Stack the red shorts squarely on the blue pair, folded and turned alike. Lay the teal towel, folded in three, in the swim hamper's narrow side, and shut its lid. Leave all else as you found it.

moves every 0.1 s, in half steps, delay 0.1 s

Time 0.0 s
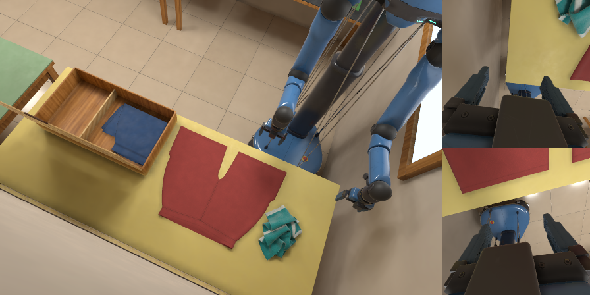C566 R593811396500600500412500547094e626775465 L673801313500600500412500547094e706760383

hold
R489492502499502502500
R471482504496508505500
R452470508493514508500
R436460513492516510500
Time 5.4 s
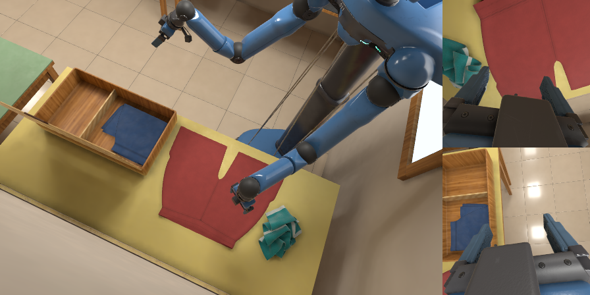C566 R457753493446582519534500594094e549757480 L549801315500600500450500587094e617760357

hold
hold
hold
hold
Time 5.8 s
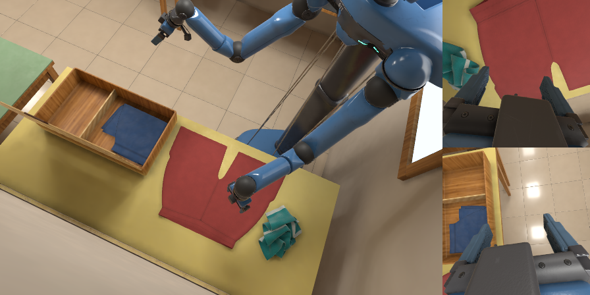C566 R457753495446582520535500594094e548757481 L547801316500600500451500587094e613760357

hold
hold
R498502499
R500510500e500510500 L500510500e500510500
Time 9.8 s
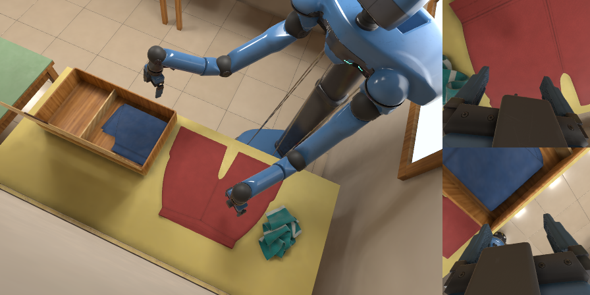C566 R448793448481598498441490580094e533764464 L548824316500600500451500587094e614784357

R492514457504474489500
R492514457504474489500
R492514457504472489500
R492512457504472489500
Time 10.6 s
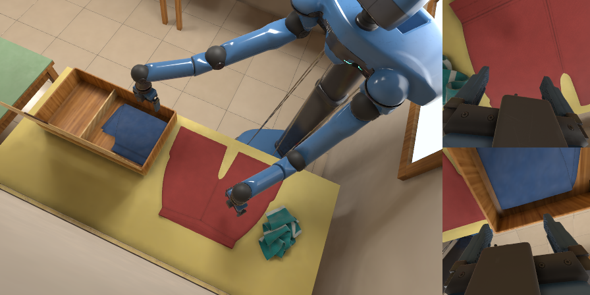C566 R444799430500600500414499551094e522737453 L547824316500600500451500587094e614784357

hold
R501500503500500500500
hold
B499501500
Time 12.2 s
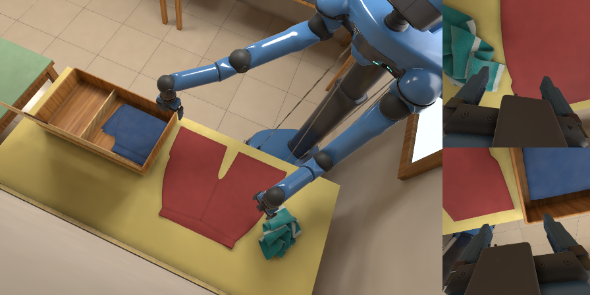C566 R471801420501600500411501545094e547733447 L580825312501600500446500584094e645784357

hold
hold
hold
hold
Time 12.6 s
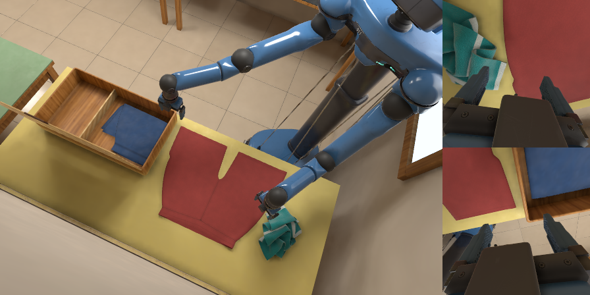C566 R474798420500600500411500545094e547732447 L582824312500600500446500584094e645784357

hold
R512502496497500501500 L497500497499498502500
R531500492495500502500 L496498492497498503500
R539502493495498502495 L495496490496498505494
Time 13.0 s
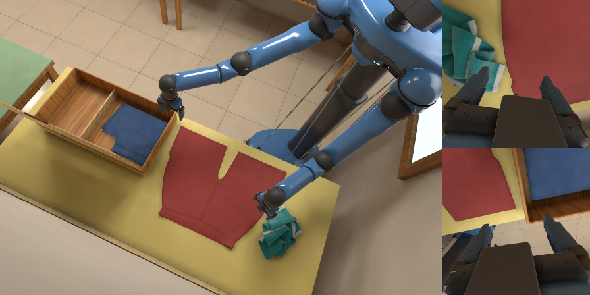C566 R474800419500600499411500545094e549737447 L580824312499600500446500584094e645784356

R546504489492498504500 L490496488495496507500
R559510485488500504500 L483500483493496508500
R570514483487500506500 L480500480491496507500
R580514478485498505500 L478498477490494509492
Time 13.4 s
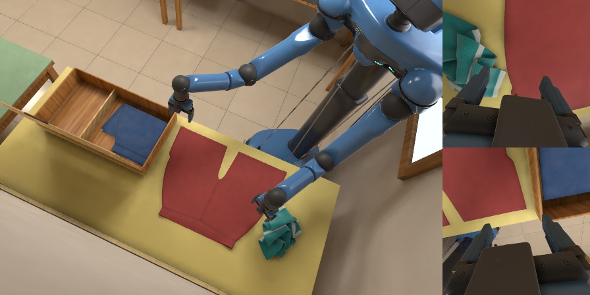C566 R485801416496600492410500545089e559758449 L578824308494600495444501583088e645783356

R588514474483496507495 L477498477490492511492
R592514474483498507500 L477496475489492513500
R593514472483498507497 L475496474489494513496
R589514471483498507500 L475498474489494513500
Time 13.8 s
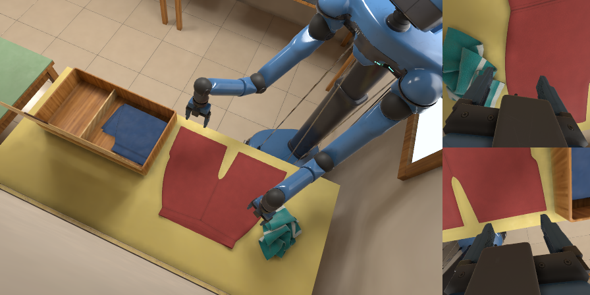C566 R505804410490597479410500543081e575777453 L572824303486598487439502579076e644783356

R590514469483498507496 L475498474490494511496
R590516469485496505500 L475498474490492511500
R590516469489496502497 L475496474489492513496
R590516469490496503500 L475496474489494513500
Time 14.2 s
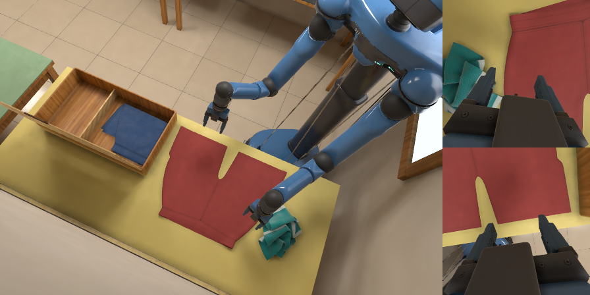C566 R525807404485594468409500541074e592789457 L566823297479595478434503575068e643782355

R589516471492496504496 L475496474490494511496
R587518470493496502500 L475498474490492511500
R588518468491494501497 L475496474489492513496
R588516468490494503500 L475496474489494513500
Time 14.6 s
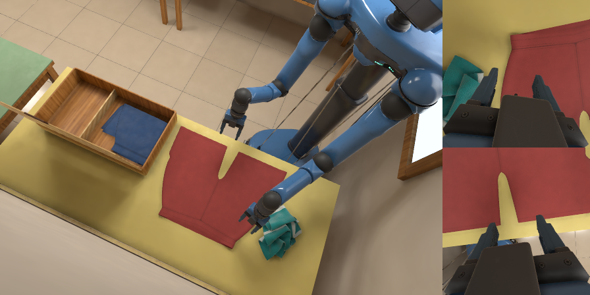C566 R545811396484591462408500538067e608796461 L561823291472591469430502571060e642781354

R588516468490496503496 L477496477490494511496
R589516466493496502500 L477496475488494510500
R589514466493496502497 L475496474487494512496
R587514466493494502500 L475496474489492513500
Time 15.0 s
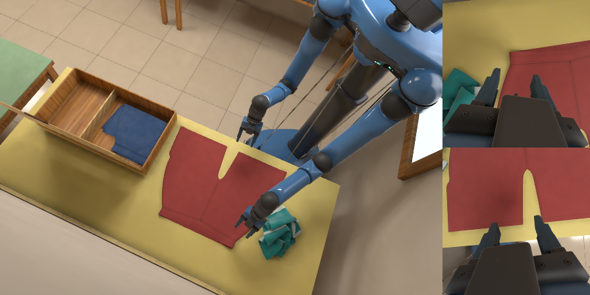C566 R564814389483588456406500535060e620799467 L555822285466585460427502568052e641780354

R587514466494494500500 L477496477491492512500
R587512466496496501500 L483496483493496508500
R587512466497496501496 L490498488494498506500
R590512464498494499500
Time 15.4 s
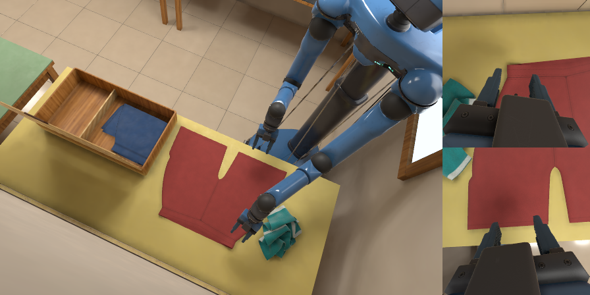C566 R584817381483586452405499532056e627800473 L551822281461580453424500564052e639779353

R590510464498494499497 L498498499499500502497
R588510464498494499500 L500498500500500500497
R588510464498494499500
R586508463498496499500
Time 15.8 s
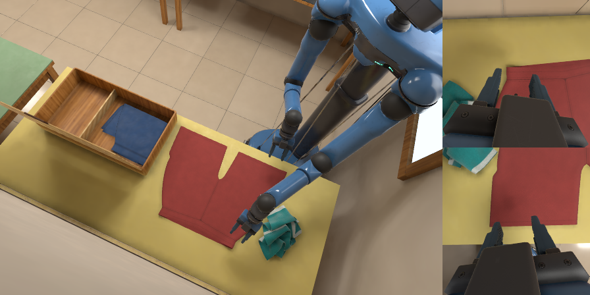C566 R604820372485586451404499528053e629800474 L550821280461579453423500564049e639779353

R581508465498496499497
R565506473498496499500
R543504482498496499500
R520500490 L500500500
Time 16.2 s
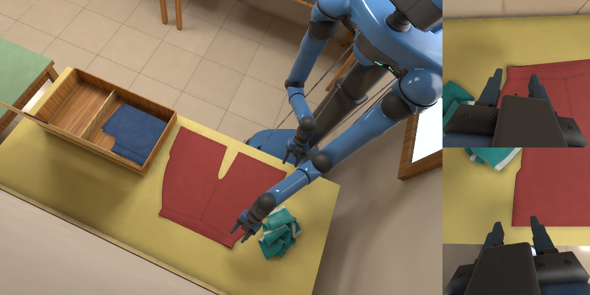C566 R620822365486585449403499526050e630800470 L550821280461579453423500564049e639779353

hold
R500500500
hold
hold
hold
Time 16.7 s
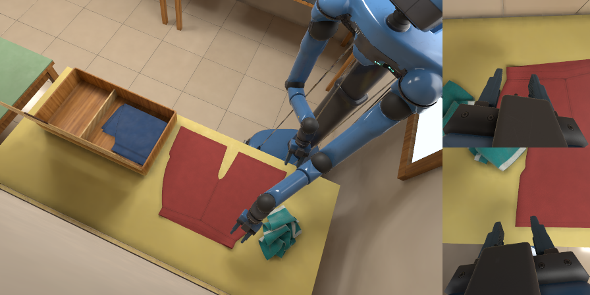C566 R621822364487585449403500525050e630800469 L550822280461579453423500564049e639779353

L502500501
R502498501
L502498501
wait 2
L500500500
R500506500 L500504500
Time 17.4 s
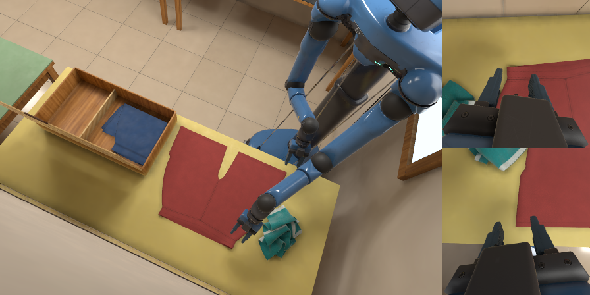C566 R621821364487585449403500525050e630800469 L550822280461579453423500564049e639779353

R500518500e500518500 L500516500e500518500
R500532500e500536500 L500534500e500536500
R500544500e499544502 L500546500e500544500
R500552500e501542504 L500552500e500542500
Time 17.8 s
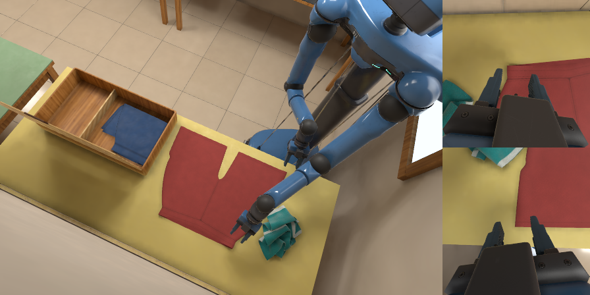C566 R621827364487585449403500525050e630804469 L551827280461579453423500564049e639783353

R500548500e501540504 L500548500e500540500
R500538500e500540500 L500538500e500538500
R500536500e500540500 L500534500e500540500
R500534500e501540498 L500532500e500540500
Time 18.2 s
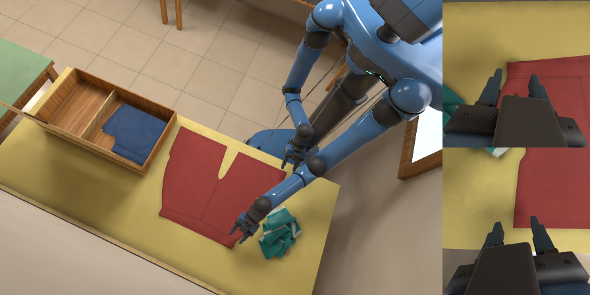C566 R621838364487585449403500525050e630813470 L550837280461579453423500564049e639792353

R500522500e499536496 L500524500e500538500
hold
R502500501
hold
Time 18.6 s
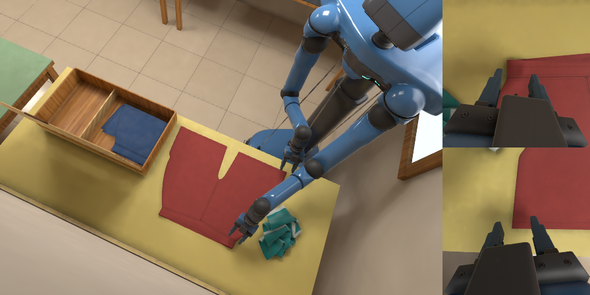C566 R621841364487585449403500525050e630820469 L550841280461579453423500564049e639799353

hold
hold
R494504494 L494504494
R485508488 L488506485
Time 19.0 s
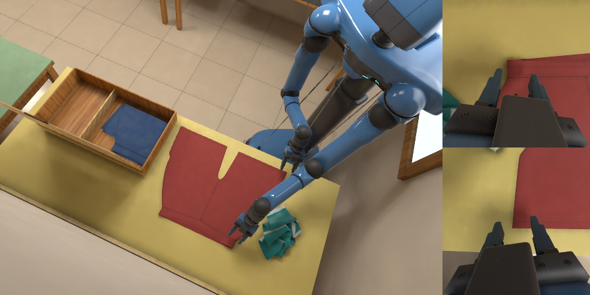C566 R621842364487585449403500525050e630820469 L550842280461579453423500564049e639799353

R481512482 L484510479500498500500
R481518482 L480516478
R486520486 L485520484
R492522493 L491520490
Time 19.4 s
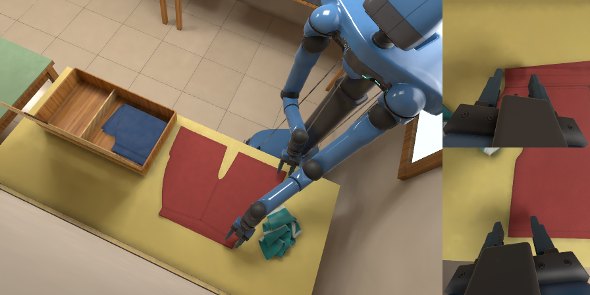C566 R617845361487585449403500525050e629819467 L546845275461579452423500563049e635794350

R497524497 L497524497
R500526500 L500526500
R502522501 L500524500
R502518501 L500516500
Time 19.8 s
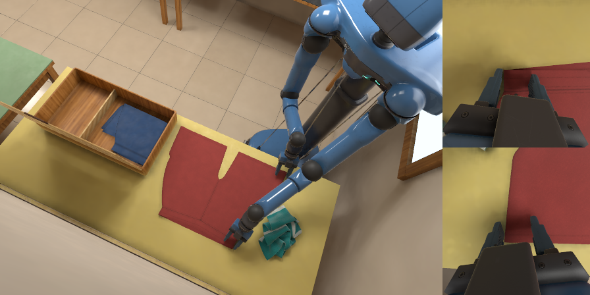C566 R617850360487585449403500525050e629819467 L546850274461579452423500563049e633791348

L500508500
hold
hold
R500504500500500500490 L502508501501500498495
R499504502500500500490
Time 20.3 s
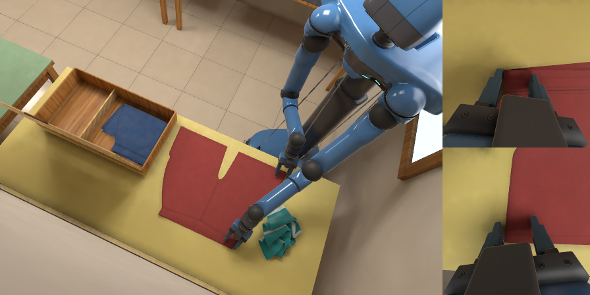C566 R617852360486585448403500525050e629820468 L545851274461578452423500564049e633790348

R499504502501500498490
hold
L502506501501500498497
R500504500501500498503 L502506501501500498490
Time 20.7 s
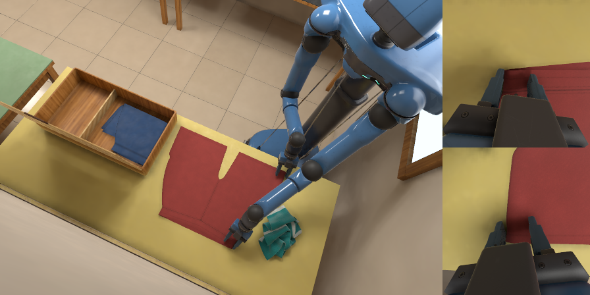C566 R617852360486584448403500525041e629820468 L545851275460578452423500564044e633790348

hold
R500504500 L503506499501500498509
R500504500502502501490 L503506499501500498503
R500504500502500501490
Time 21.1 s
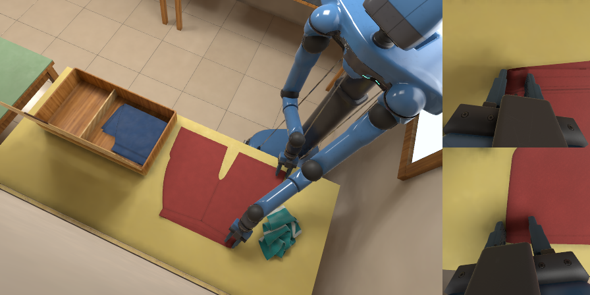C566 R617852360487584448403500525044e629820468 L545851275460579453423500564034e633790348

R500504500501500498490
hold
hold
R502504501502500501503
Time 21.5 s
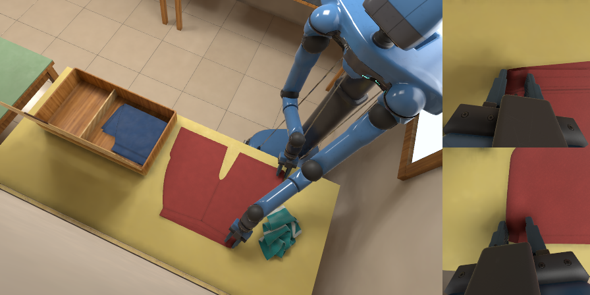C566 R616852360486585448403500526034e629820468 L545851275460579453423500564036e633790348

R502504501502500501496 L503506499500500500490
R500504500 L503506499500500500490
R500504500501500498500 L503506499501500498503
hold
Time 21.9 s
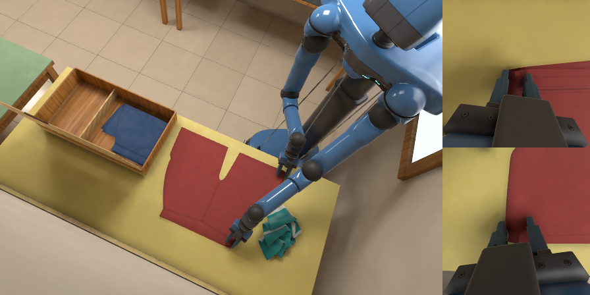C566 R617852360486585449403499526035e629820468 L545851275460578453423499564028e633791348

hold
R500504500501500498492 L502506501501498498490
L502506501501498498490
L502506501499500497490
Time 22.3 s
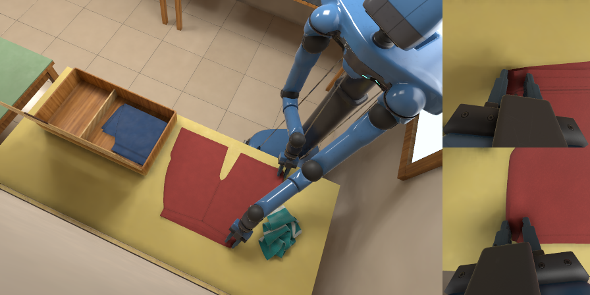C566 R617852360486585448403500526023e629820468 L545851275461579453423499563031e633790347

hold
L503506499500500500500
L503508499500500500503
R502504501502500501503
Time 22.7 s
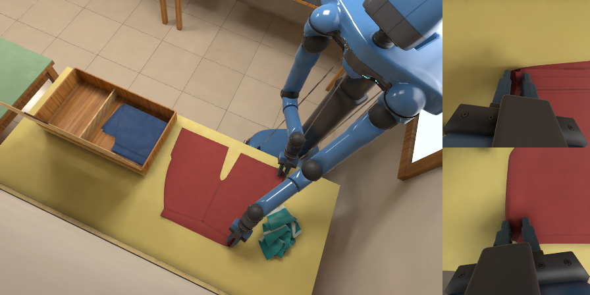C566 R616852360486585448403500526023e629820468 L545851275461578452423500563021e633790348

L503506499501500498500
hold
hold
R499504502501500498490 L503506499501500498490
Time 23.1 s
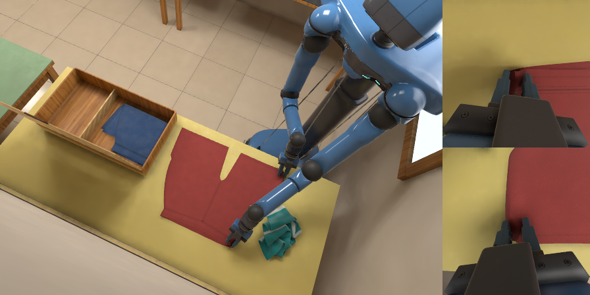C566 R617852360486585449403499526026e629820468 L545851275460579452423500564025e633791348

R499504502501500498490 L503506499501500498490
R499506502500500500490 L500506500501500498490
hold
L503506499
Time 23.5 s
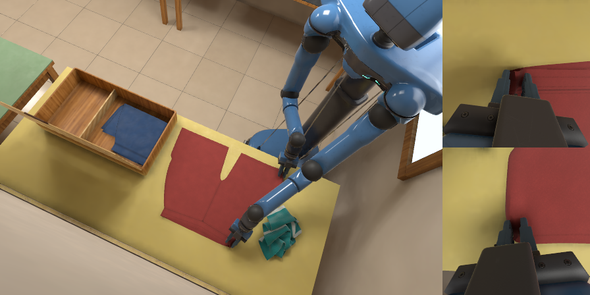C566 R617852360486584448403500526016e629820468 L545851275461579453423500564024e633790348

L503506497500500500503
hold
R500506500503500499503
R500506500503500499494 L500506500501500498490
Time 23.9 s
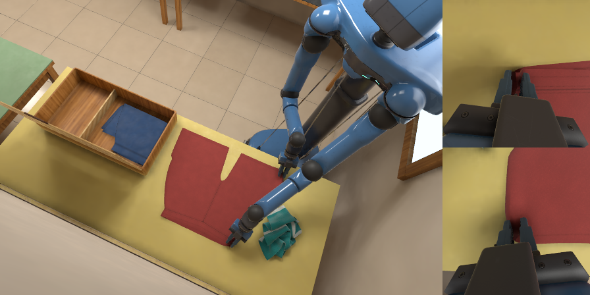C566 R617852360486584448403500526016e629820468 L545851275460579453423500564019e633790348

L500506500501500498490
L503506499500500500491
hold
hold
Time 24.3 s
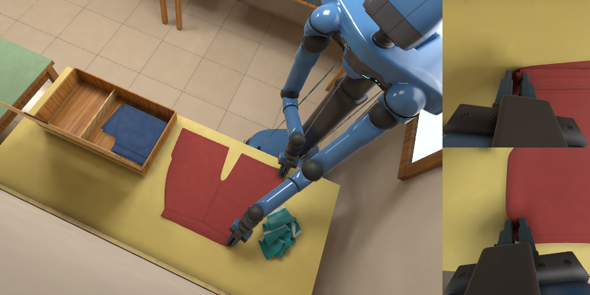C566 R617852360486584448403500526014e629820468 L545851275460579453423499564010e633791348

hold
R500506500501500498493 L500508500501500498497
hold
hold
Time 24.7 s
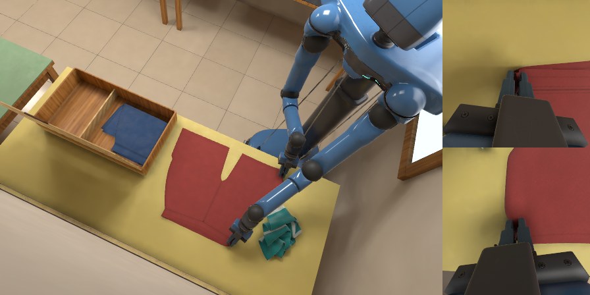C566 R617852360486584448403500526010e629820468 L545851275460579453423500564011e633790348

hold
R501506503502500501495 L503506499501500498495
L503506499501500498495
L502510501
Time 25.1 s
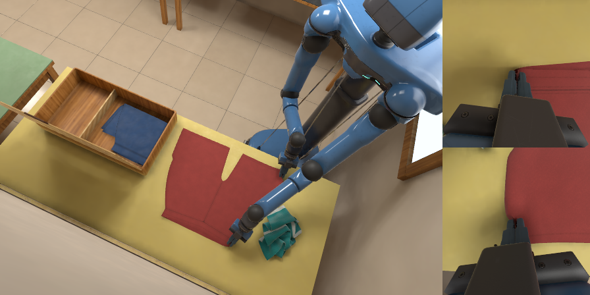C566 R617852360486584448403500526005e629820468 L545851274461579452423500564005e633790348

hold
hold
R499506502503500499490
hold
L500512500500500500490
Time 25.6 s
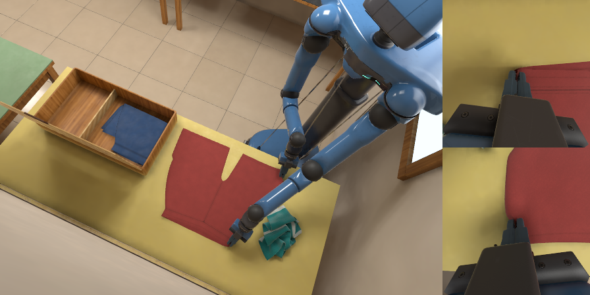C566 R617852360486584448403500526004e629820468 L546851274461579452423500564005e633790348

hold
hold
hold
hold
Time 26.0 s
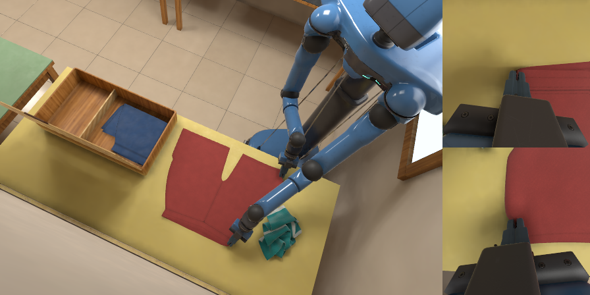C566 R617852360486584448403500526004e629820468 L545851274460578452423500564003e633791348

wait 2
R497488501499500496500 L500504500
R495466502496502494500 L499498502
R492442504493502491500 L499490502500500500500
R487426506489504490500 L497480501497500501500
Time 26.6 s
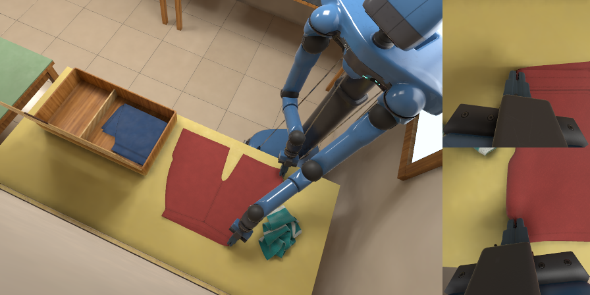C566 R616847360488583446404503526004e629820468 L545850275461579452423500564003e633791348

R485422507489504490500 L497474503497500503500
R482426508489504490500 L497474503
R476428508489504490500 L495476502497498503500
R469430510489504490500 L493478502
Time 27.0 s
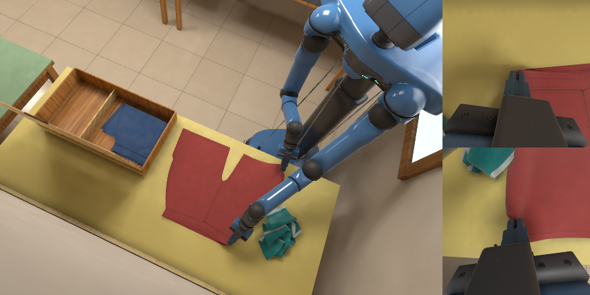C566 R612830362493579439405514528004e628820468 L545845275459577451423500563003e634792349

R464432512491504490500 L493480502497496501500
R459434513491504490500 L493478502497496503500
R455436513491504490500 L492480504497496503500
R451440516491504490500 L492480504496496501500
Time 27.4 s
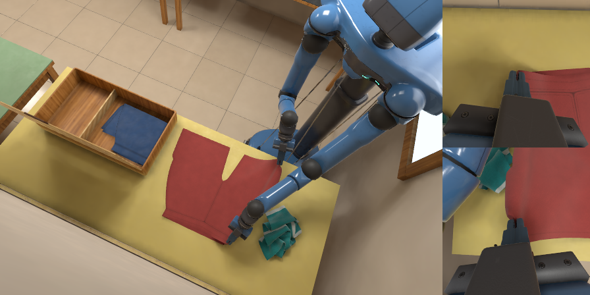C566 R603815365497574433407523530004e626819465 L543841276459575448421500561003e634793350

R449442518492504493500 L490478503495494502500
R449446518494504494500 L487480506
R445450516494504494500 L487482506497496501500
R445454516494504494500 L487482506497494503500
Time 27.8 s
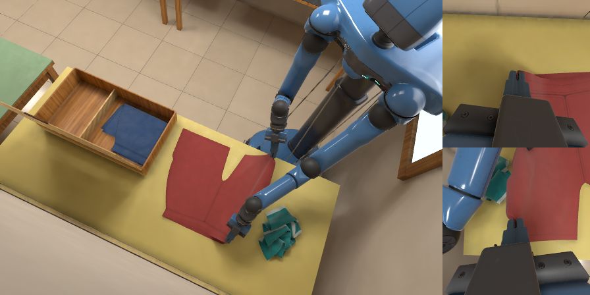C566 R592802368499570429410530531004e621818460 L541836277460573445419500559003e632792351

R454464515495502496500 L490486505
R468476512 L492488504
R485486505498502499500
R497496501
